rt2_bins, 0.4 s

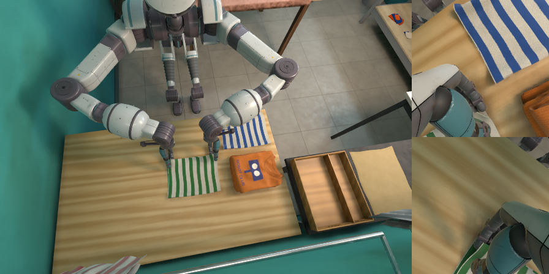R 793 -132 816, 72 0 -70, -70 -1 -72, 19, tips 21 38 153, 30 78 155, 6 78 154. L 789 121 815, 72 2 -70, 70 1 72, 20, tips 22 -37 153, 30 -79 154, 6 -77 154. Base. Camera 1019 5 1814, -33 8 -94, 15 99 3

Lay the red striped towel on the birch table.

0 118 118 128 128 128 128 215 128 128 128 128 128 128 128 128 128 118 133 128 128 128 128 215 127 128 128 128 128 128 128 128 128 128 128 128
